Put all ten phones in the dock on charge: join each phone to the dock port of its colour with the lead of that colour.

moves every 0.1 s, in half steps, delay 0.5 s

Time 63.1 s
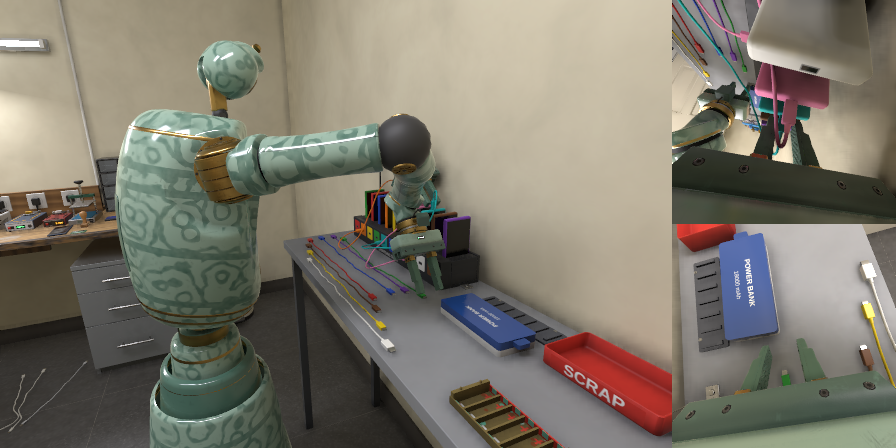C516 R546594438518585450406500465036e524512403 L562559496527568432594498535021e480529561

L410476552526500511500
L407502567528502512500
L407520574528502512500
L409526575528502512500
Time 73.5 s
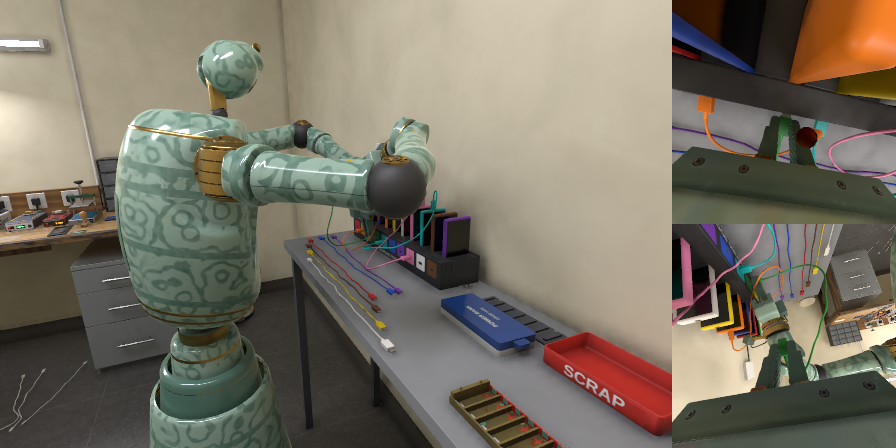C516 R521541500470553579406500465011e519527388 L523594534517598508534502406015e470512580

L513500506501500498500
L519500508
L525500510502500494500
L529500511
L531500512501500491500
R504502501502500501500 L526500511503500492500
hold
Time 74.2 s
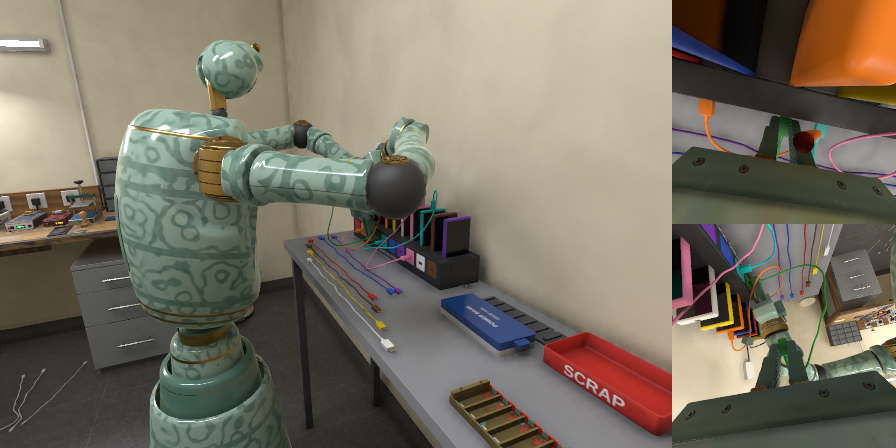C516 R521541500470553579406500465011e519527388 L523594535517598508534502406015e470512579

hold
hold
hold
L509500504500500497500
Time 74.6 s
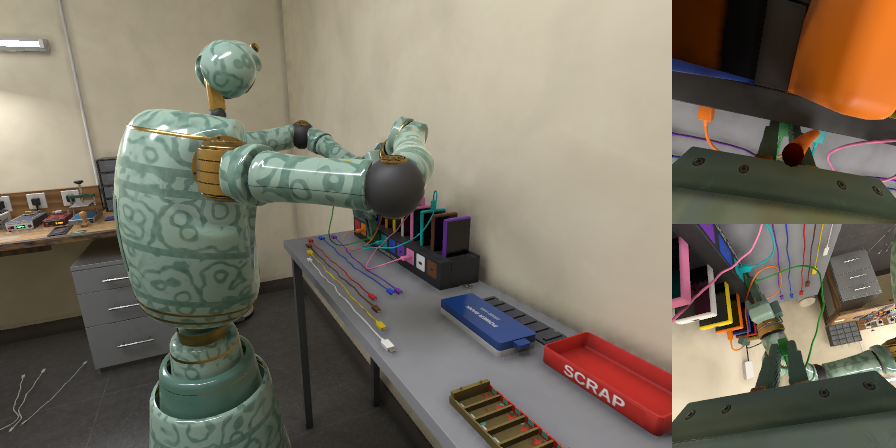C516 R520541500470553579406501465011e519527388 L525594535517598508535502406015e470512579

L498500499497500500500
L496500499
L497500498500502500510
hold
hold
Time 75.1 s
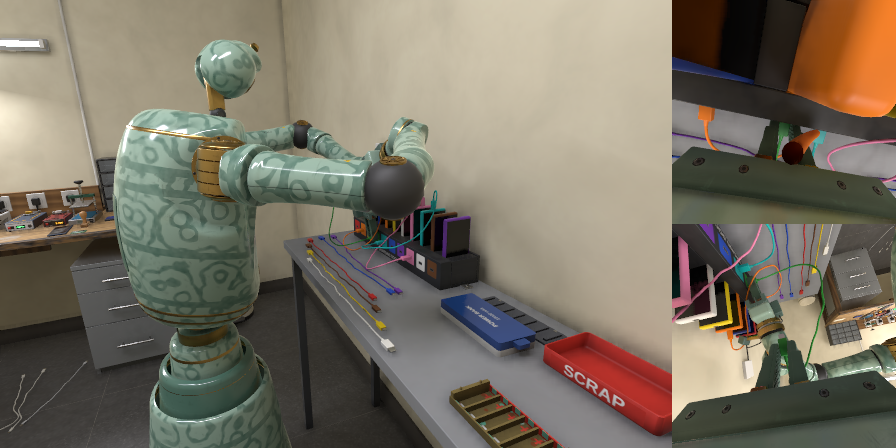C516 R520541499470552580406501465011e519527387 L525594535517598509534502406015e470512579

hold
L497494500
L494472498
L485448497500498500496
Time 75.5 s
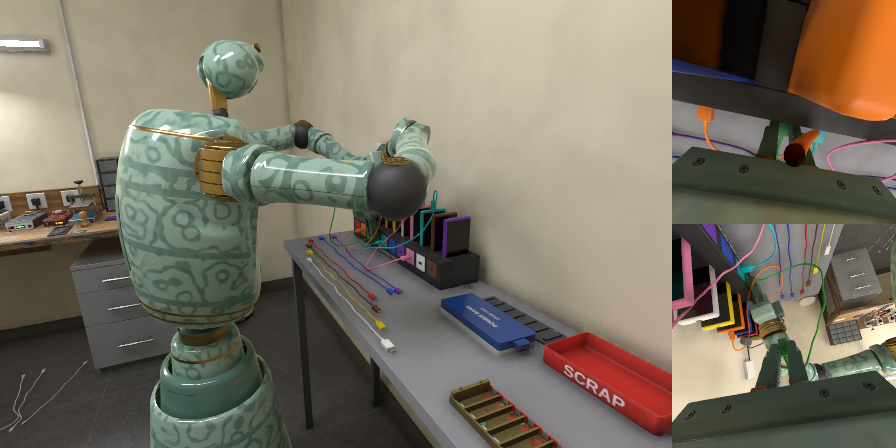C516 R522541500470552580406500465011e519527387 L525594535517598508534502406019e470512579

L464438499500494500500
L442440503500490500500
L423444505500488500500
L413446510502484501500
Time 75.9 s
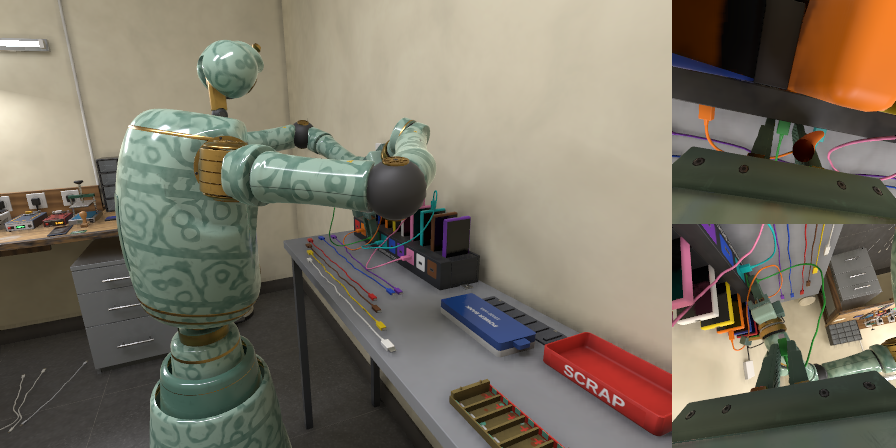C516 R521541500470552580406500465011e519527387 L524593535517598508534502406025e470512579

L408452524502478501500
L412462536502472501500
L426478551500466500500
L442490562502464501500
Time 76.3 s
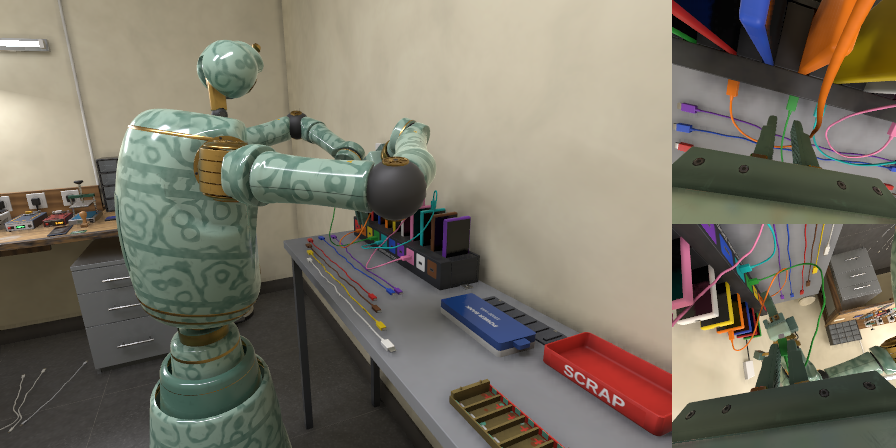C516 R521541500470552580406500465011e519527387 L516581535517598509539501408021e465504583

L455500568500462503500
L464504570502462501500
L468508570500464500500
R499498504 L468508570500464500500
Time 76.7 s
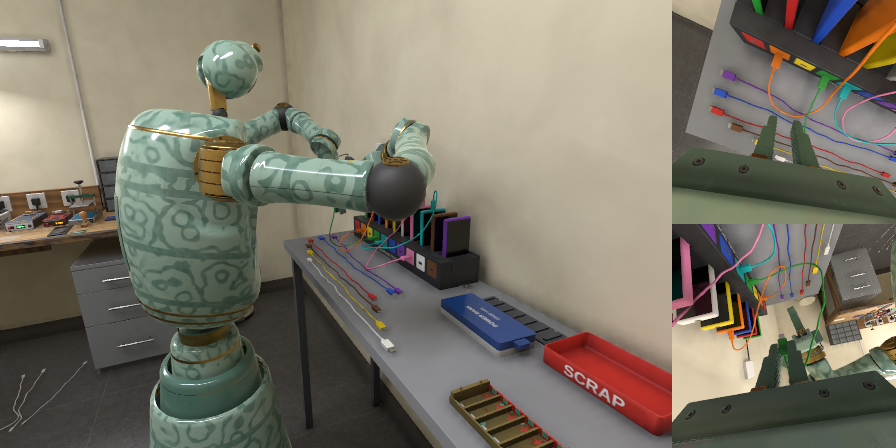C516 R521541500470552580406500465011e519527387 L498572541516598512554501416021e454496591

R499498529 L468508570502464501500
R502496557 L470508567502464501500
R506494582 L475510561503464500500
R507492598498502499500 L479512548503464500500
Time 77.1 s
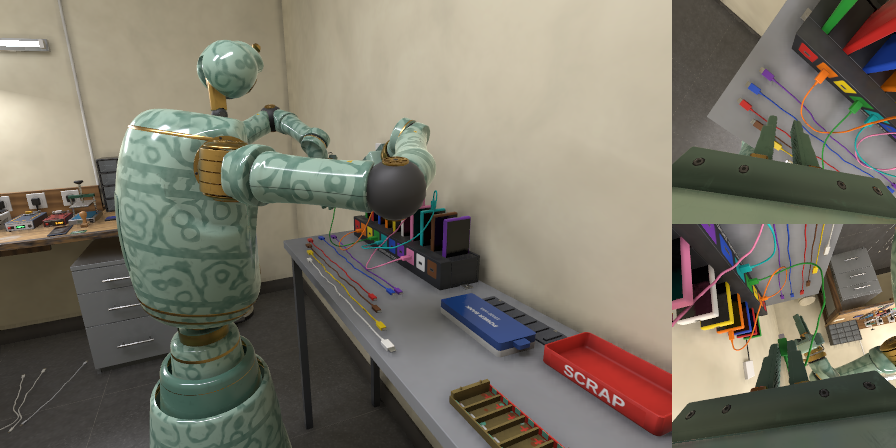C516 R521541500470552580406500465011e519527387 L489572555512598516574501433021e442497600

R508490603 L486516534501464498500
R507490605 L491520523500464500500
R508490603 L498522510500464500500
R508492603 L500524500500464500500
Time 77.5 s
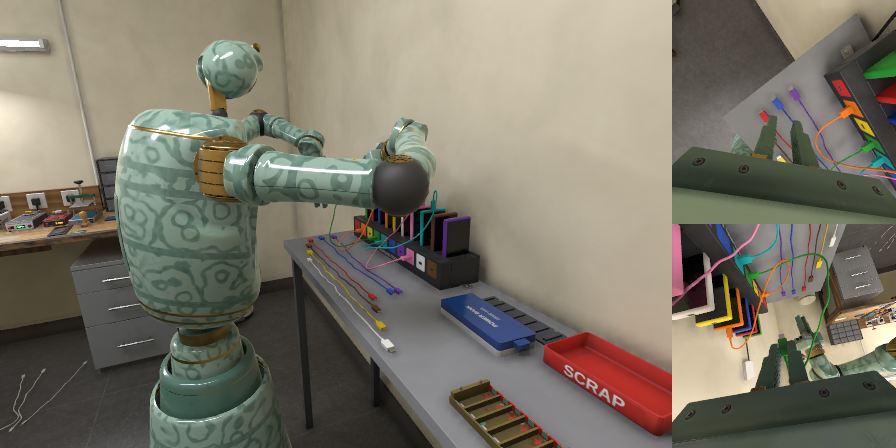C516 R522541508470552580407500464011e521527393 L483574569508598518589501454021e429501607

R508490603 L503526495500464500500
R509490606 L503526495500464500500
R509490606 L503526495501464498500
R510494605 L503526495501466498500
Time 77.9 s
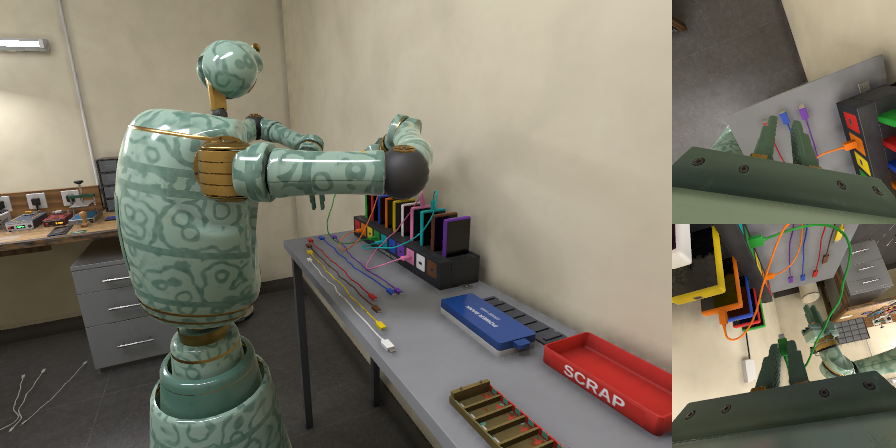C516 R524539529470553579406500465011e526525414 L480578576503598520598501479021e424504609

R512504601 L502526497500468500500
R515520594 L501528498500470500500
R517540570 L500530497500474500500
R518554544 L500528497500480497500
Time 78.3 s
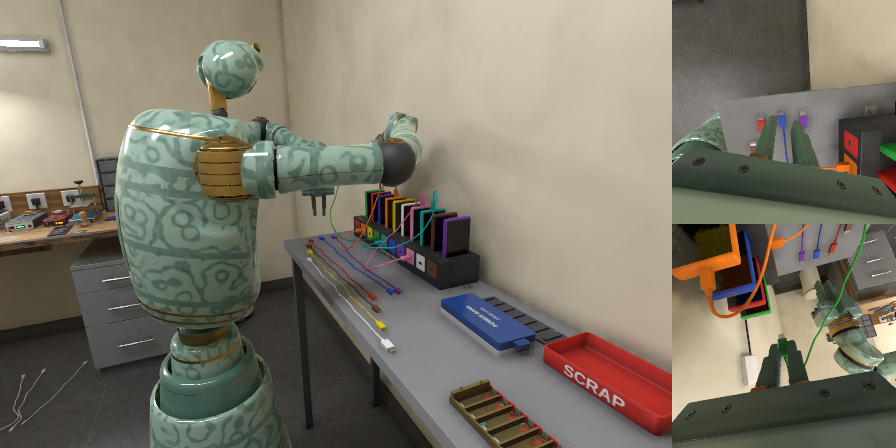C516 R526537551470553579407499464011e525523436 L481583575498598521600501506021e429507608

R513556519 L500516497
R505548506500500497500 L498504499500496500500
R500528500 L498498499500500500500
R500508500
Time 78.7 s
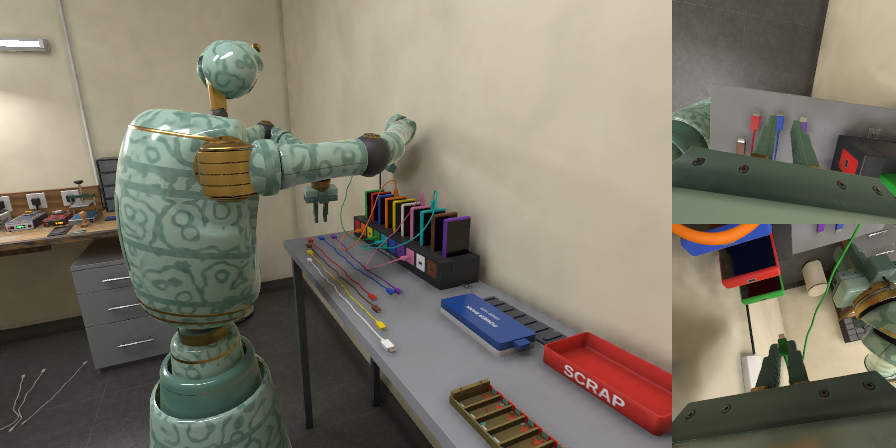C516 R529540572470553579407499464011e516521460 L481589575493598520596500529021e433510608

hold
hold
L500500500
R500500497
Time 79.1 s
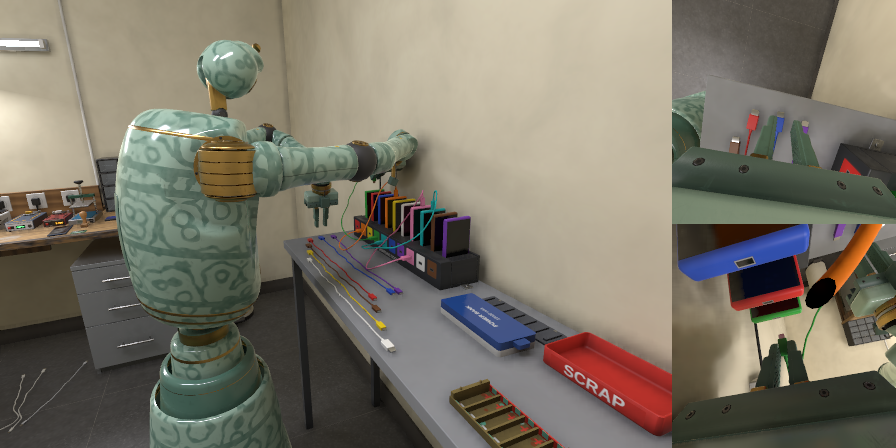C516 R531551576470553579406500465011e510525470 L481592575492598520593500536021e434513607

R500506497
R501518498
R500522500
R500518500
R500512500
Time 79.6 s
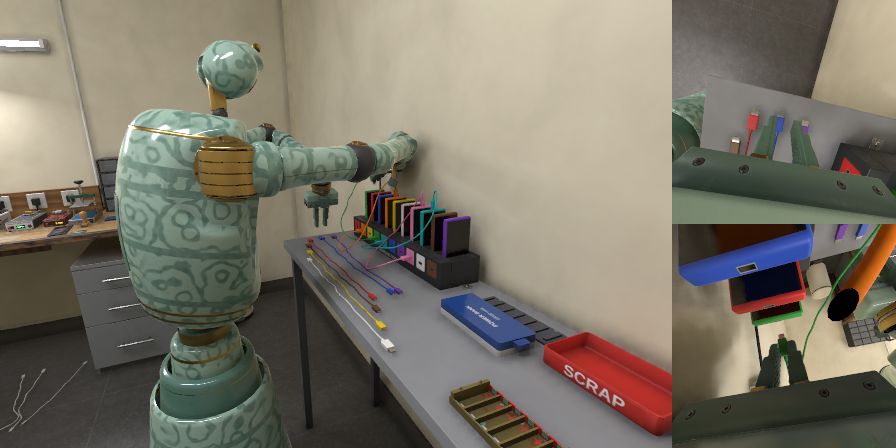C516 R531551576470554579406501465011e509525470 L481592575493598520594500535021e434513608

hold
R498500499
hold
hold
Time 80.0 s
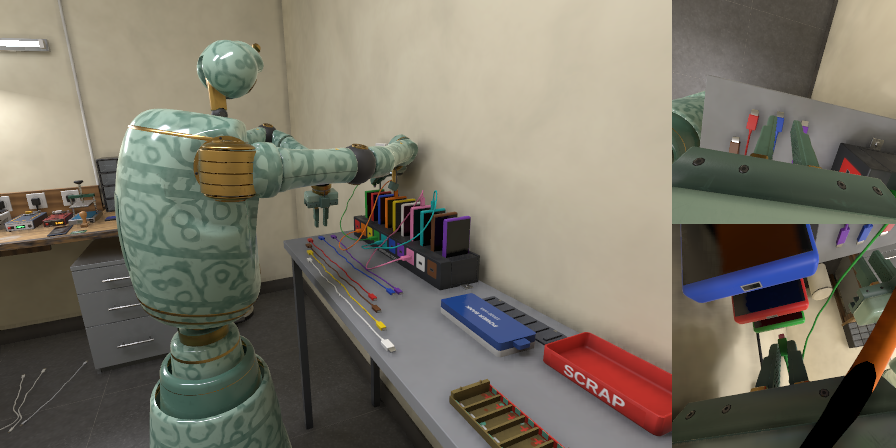C516 R531555576470553579406500465011e509527470 L481593575493598520594500535021e434513608

R498504499497500500500
R498512499
R497518500496500499500
R499524502494500498500
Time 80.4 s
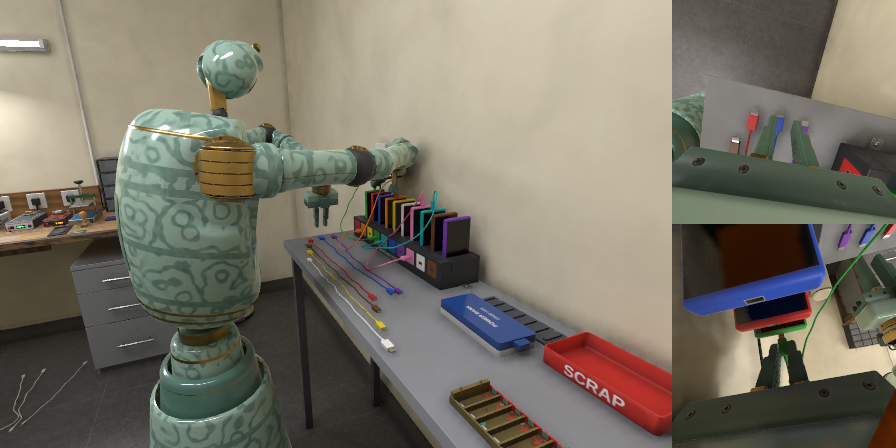C516 R531556576471553579406501465011e509528471 L481592575493598520594500535021e434513608

R499526502
R498528499492500497500
hold
hold
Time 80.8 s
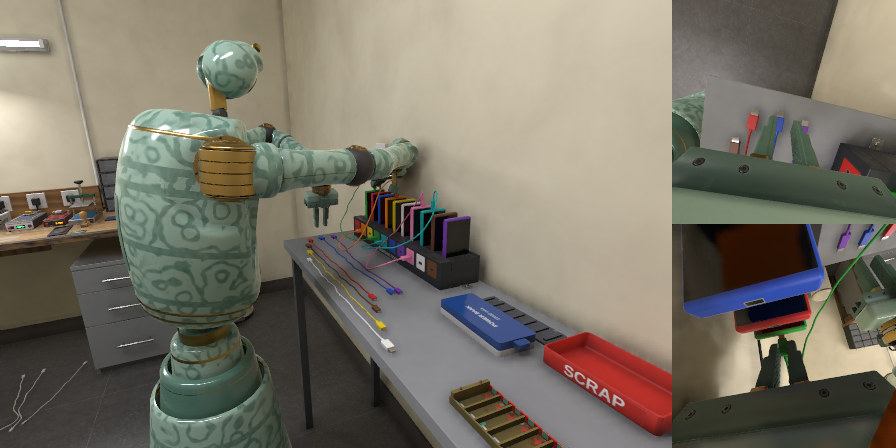C516 R531557576470554579406500465011e508528471 L481592575493598520594500535021e434513608

hold
hold
R498516499498500499500
R498504499503500502500
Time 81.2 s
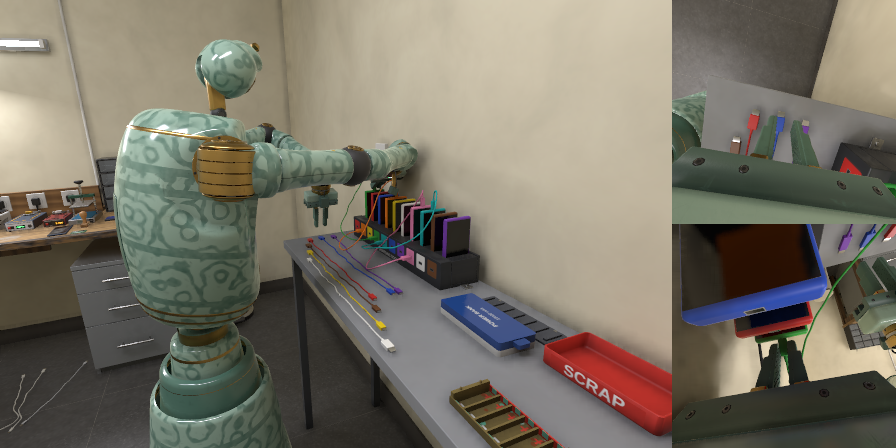C516 R531558576471554579406500465011e507528473 L481592574493598520594500535021e434513607

R498502499503500502500
R498500499500500500510
hold
R497500500
hold
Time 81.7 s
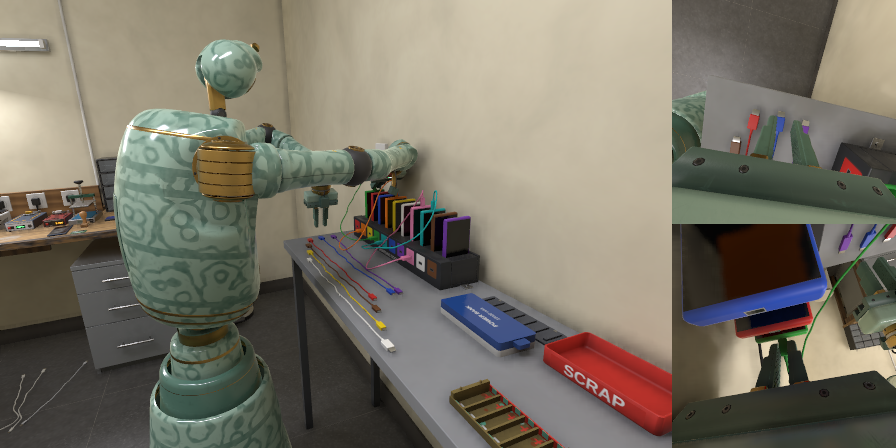C516 R531558576471553579406501465011e508529471 L481592574493598520594500535021e434513607

R501496496
R506484477
R511468459500500500496
R504448449494500498500
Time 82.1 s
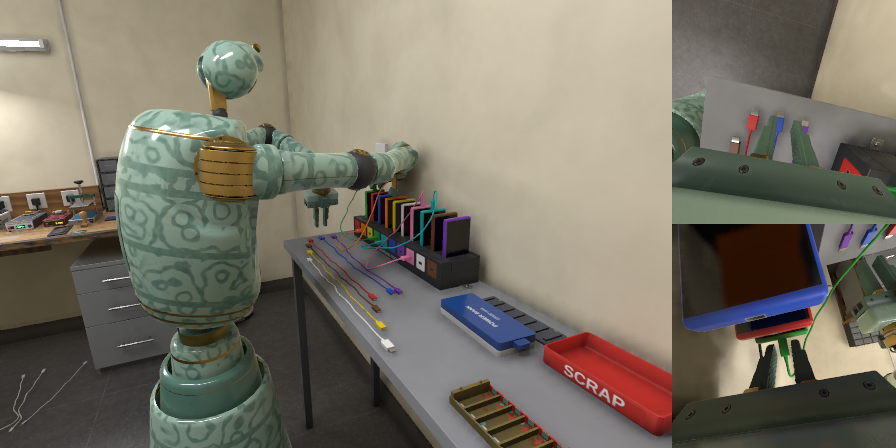C516 R531558576470552580406500465021e509530470 L481592575493598520594500535021e434513608

R487432449488500496500
R474430443480500493500
R470438431477500491500
R474462411472498491500
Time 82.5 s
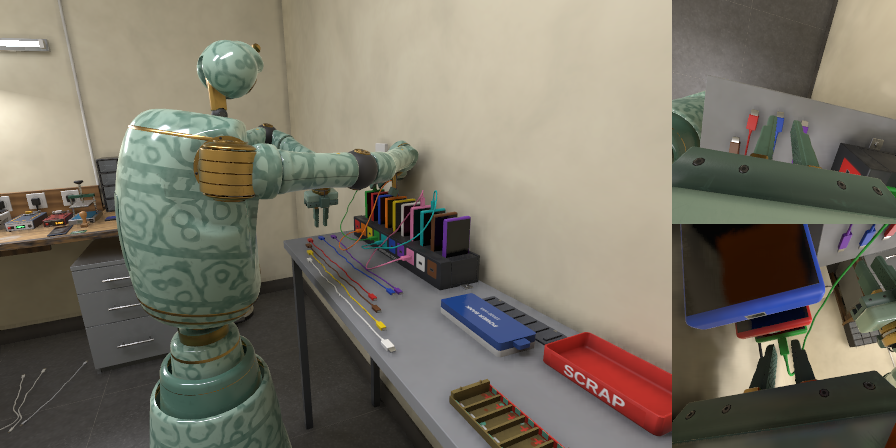C516 R531557574470552580406500465021e511530467 L481592575493598520594500535021e434513608

R481488394470498491500
R490506388470500491500
R492516385471500489500
R492518385472500491500e507462420
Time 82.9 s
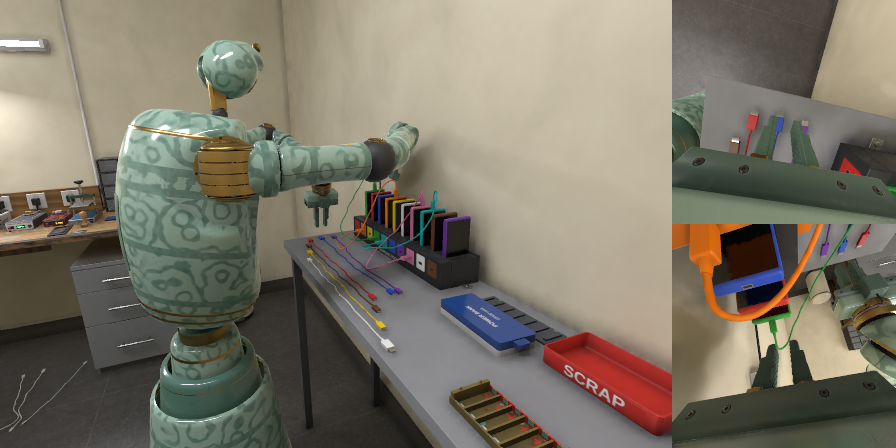C516 R530545563472559576406500466017e519522454 L481592575493598520594500535021e434513608

R492518385471500492500e501460425
R495518385470498491500
R495518385470498491500
R495520385470500491500
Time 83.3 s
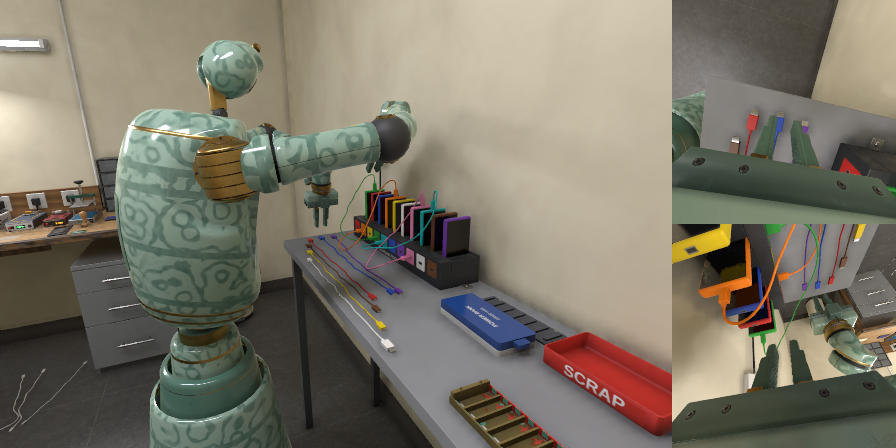C516 R526540543477575563406500466017e524510438 L481592575493598520594500535021e434513608

R497522386470500491500
R498528387468500490500
R502536389465500488500
R506546400463500487500
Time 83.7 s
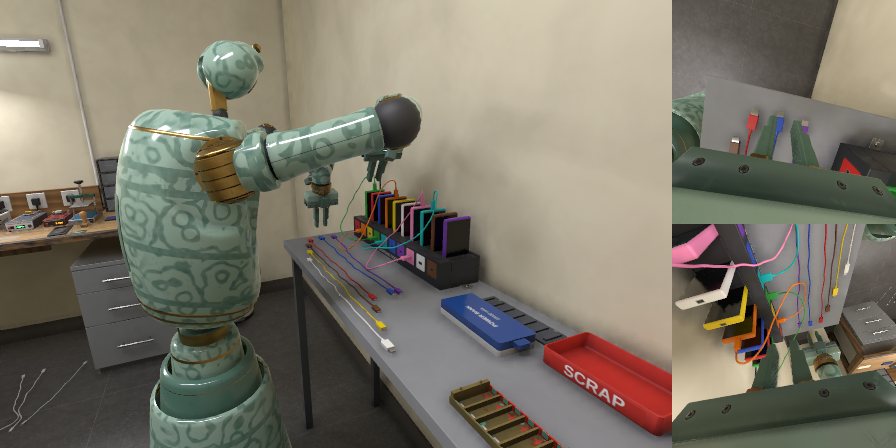C516 R524544519483587547406500466017e524503422 L481592575493598520594500535021e434513608

R511552410463500487500
R516558421464500489500
R519564428464500489500
R521568434463500487500
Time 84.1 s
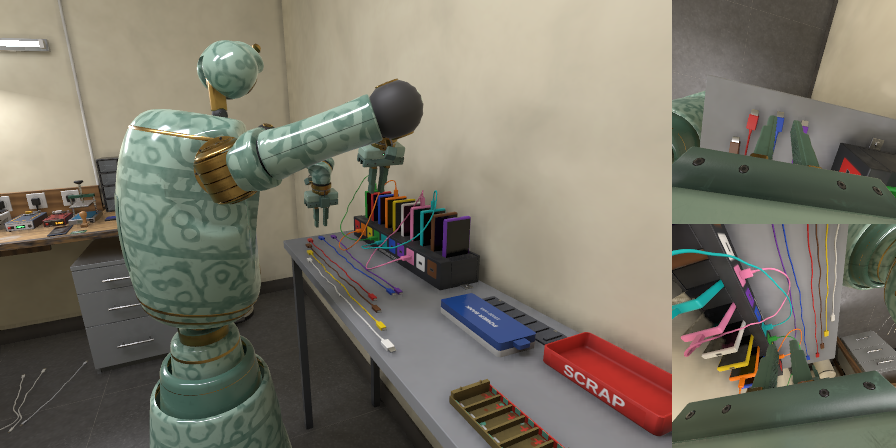C516 R523549496490596528406500467017e522498408 L481592575493598520594500535021e434513608

R522568440463500487500
R522568440465500488500
R520568443468500487500
R515570454474500489500
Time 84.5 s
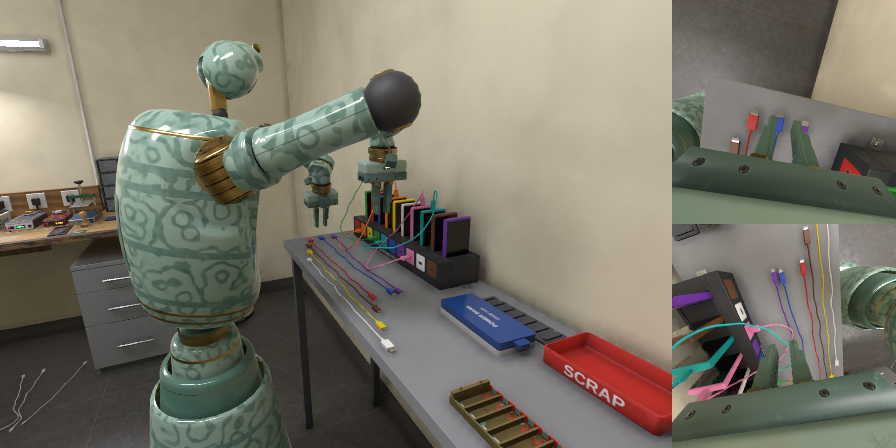C516 R525560476499600503405500467017e520496403 L481592575493598520594500535021e434513608

R510572468481498492500
R506566485491500496500
R502556494
R500532500500500500500
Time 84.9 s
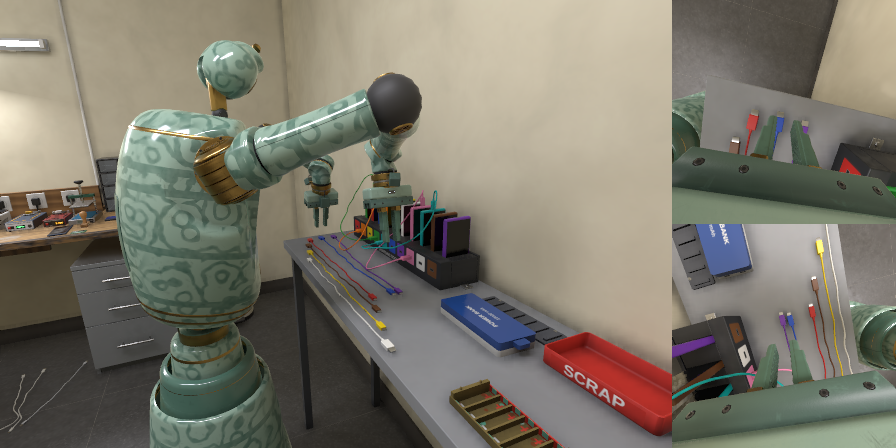C516 R530575463507597477405499468017e521497408 L481592575493598520594500535021e434513608

R497512500
hold
hold
R498506520500500500509 L508502499
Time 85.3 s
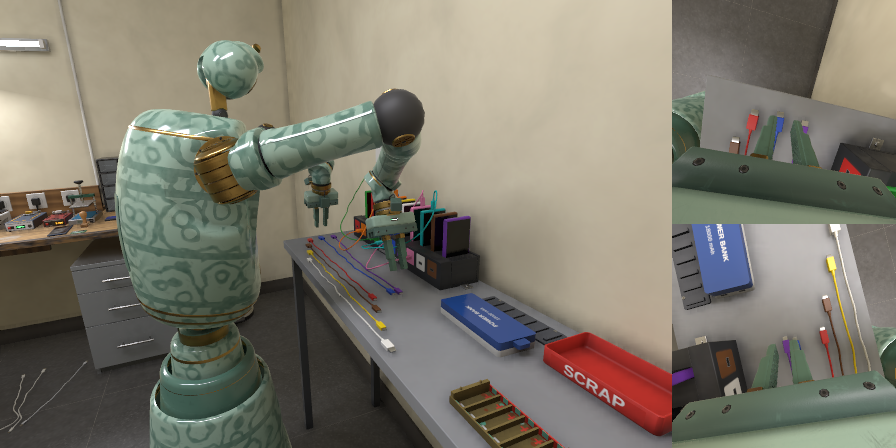C516 R532590456512592463405499468017e524503414 L481592575493598520594500535021e434513608

R497516539 L517506497
R499524540 L522510496
R498526528 L522510496
R498526513 L521508495500502500500
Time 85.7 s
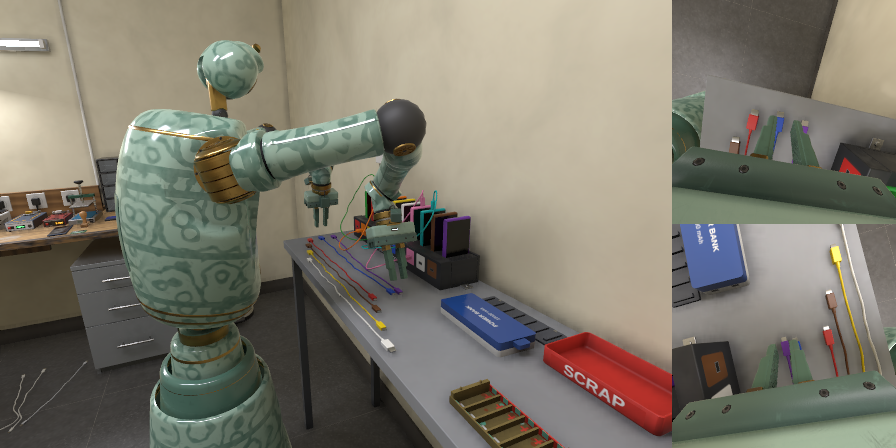C516 R532594456512592463405499468017e525506415 L481592575493598520594500535021e434513608

R497522505 L521508495
R491512499 L519508497
R485504494 L521508498
R480500491 L519508497
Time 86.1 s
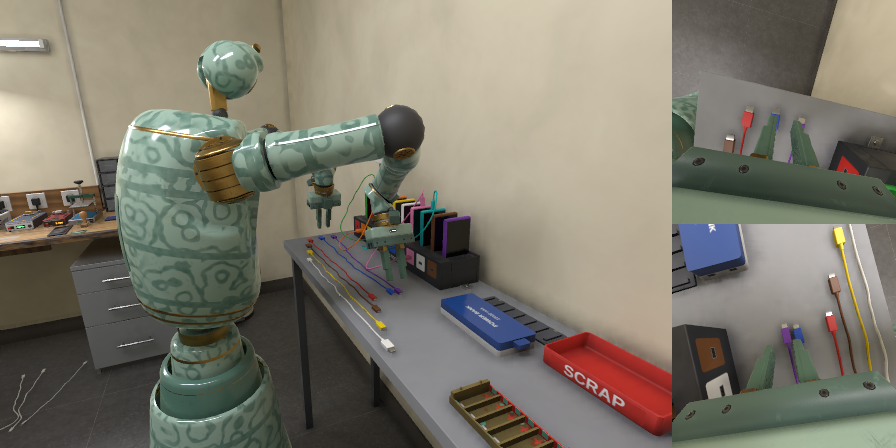C516 R532598462512592463405499468026e525509421 L484594574493598520594500535021e437514606

R481498492501500498491 L518508495
R495496497 L509514497
R511496498 L503520500
R515496489 L500522500
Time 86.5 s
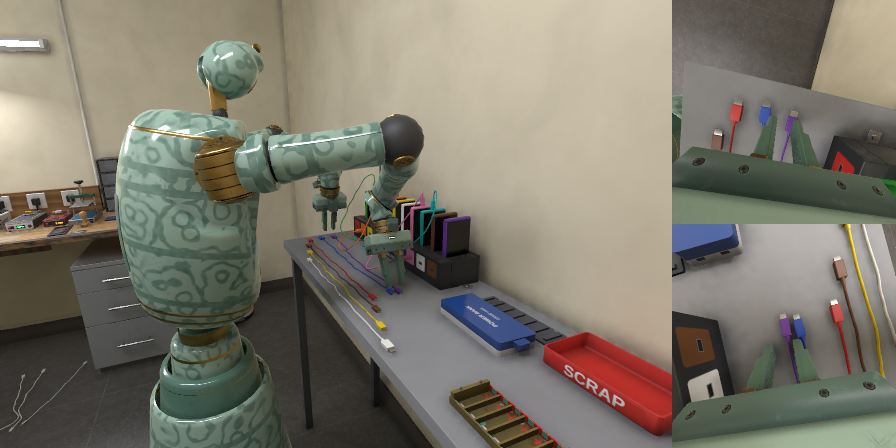C516 R531602464512592463405499468026e526512424 L489596574493598520594500534021e441515605

R512498479 L500520500
R508502474 L498516499
R506506477 L498514499
L498510499
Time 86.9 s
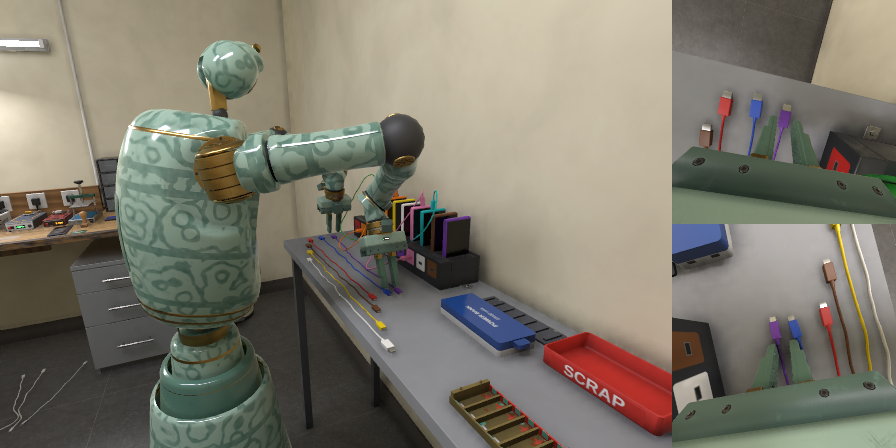C516 R528602463513592463405500468017e526512422 L493598573493598520594500534021e444516603

R501502496
hold
hold
R500502497499500502483 L499504502500500500479
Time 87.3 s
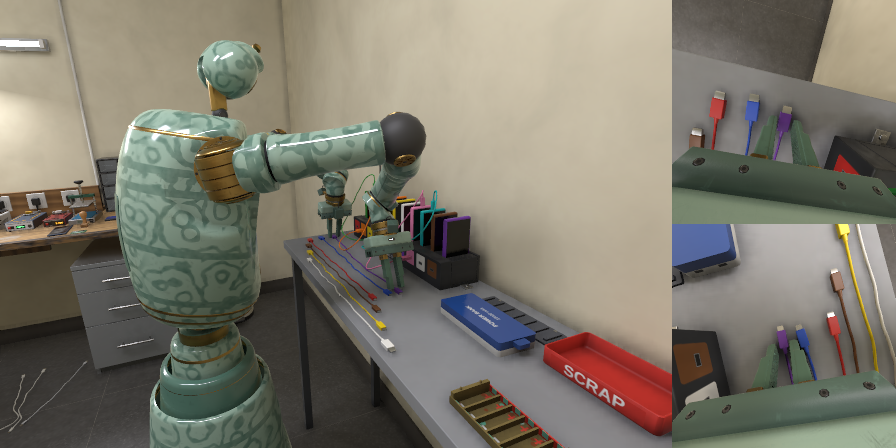C516 R531602459512592463405500468017e526511419 L493603573493598520594500534021e445519603

hold
hold
hold
R496488499 L496490495
R486466502 L489468488
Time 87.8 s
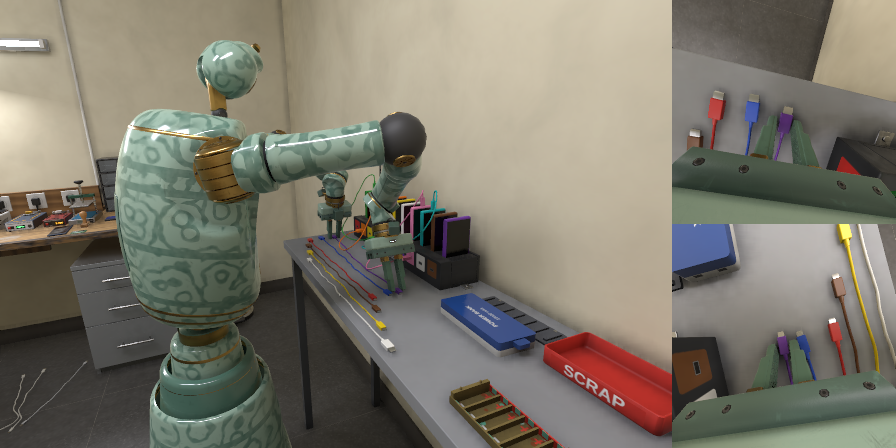C516 R531602458513592464405500468017e526511418 L493603573493598520594500534021e445519603

R463452501 L467452474
R428456491 L434456462e477470508
R414458484504500501500 L419464448500506500500
R421452487514500505500 L426462441500516503500
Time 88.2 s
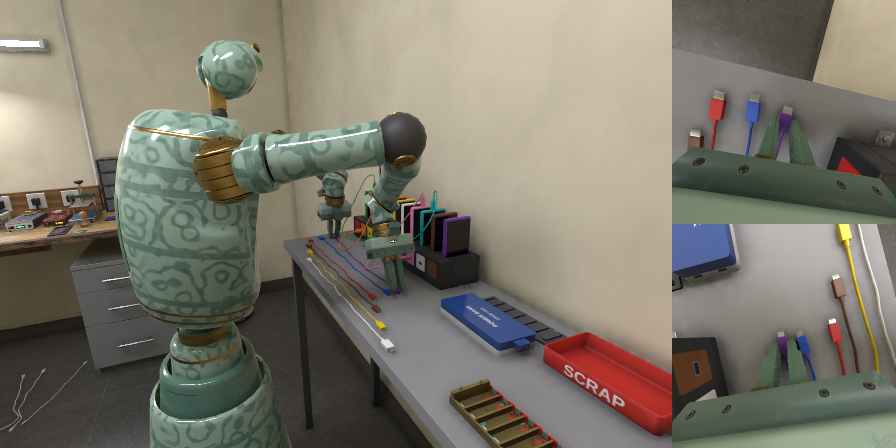C516 R531602458512592463405500468011e526511418 L492603573493598520594500534015e445519603

R446446494525500510500 L453460441500524503500
R473444501530500513500 L486460444500532503500
R494446505534500514500 L508464450499538502500
R501446508534500514500 L516466453500538500500
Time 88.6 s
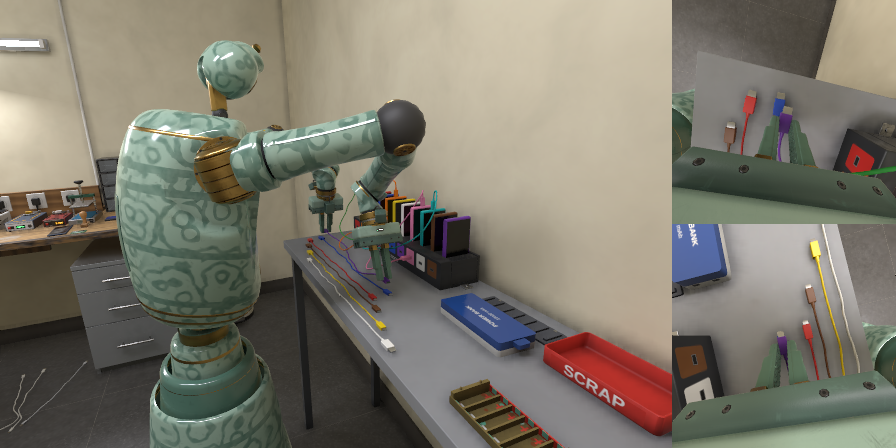C516 R521594457512592464405500467011e525506416 L483595567494598520594499534015e442515604

R501444508534500514500 L516468453500538500500
R500442507534500514500 L517470448500538500500
R505444506535500512500e462510425 L523474443500538500500
R508448506535500512500e462514435 L526480438500538500500
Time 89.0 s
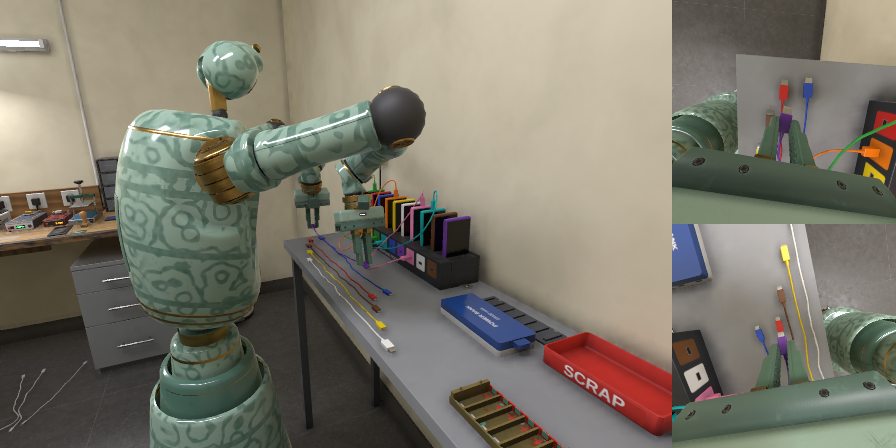C516 R512582456507598481406500467011e522502403 L476587555497598521599500515015e443509603

R515450506534500514500e465520439 L529486430499540502500
R524452504534500514500e468524448 L531492424499538502500
R533454501534500514500e469524454 L535496422500538500500
R541458497535500512500e471522461 L536498420498538499500
